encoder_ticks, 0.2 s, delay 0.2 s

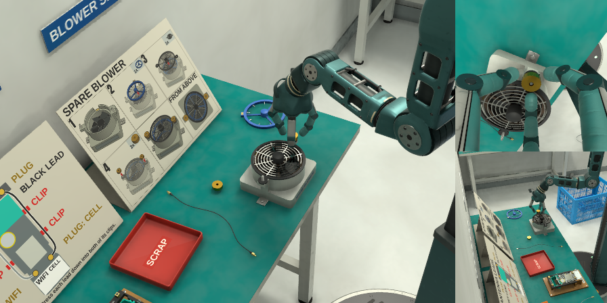R joints -4 -7 103 10 -57 164, 406 41 90, 0 0 -100, -95 -30 0, 38, tips 0 -27 152, 24 14 152, -24 14 152. Torso joints 837. Camera -400 712 1076, 61 -36 -70, -57 -82 -7
1999,1973,3215,2164,1397,3917,38,0,-27,152,24,14,152,-24,14,152,837

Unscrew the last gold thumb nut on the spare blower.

1999,1973,3214,2164,1397,3917,27,0,-21,152,18,10,152,-20,11,152,837
